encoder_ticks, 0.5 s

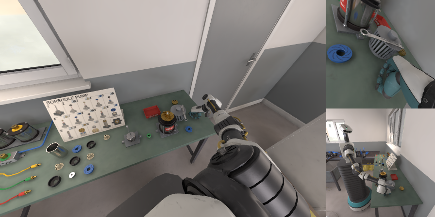R joints 20 50 44 84 -63 -72, 396 -602 4, 0 1 -100, 90 44 0, 2, tips 18 34 107, 19 57 108, 7 45 63, -10 43 56, -22 42 51. Torso joints 412. Base. Head -35 45. Camera 61 -54 716, 57 -40 -71, -57 -82 0
2281,2622,2547,2998,1326,1223,2,18,34,107,19,57,108,7,45,63,-10,43,56,-22,42,51,412,0,0,2048,1650,2560

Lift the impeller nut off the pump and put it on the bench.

2330,2602,2475,2976,1323,1175,1,18,35,106,19,56,108,7,44,63,-10,43,55,-22,42,51,412,0,0,2048,1649,2560
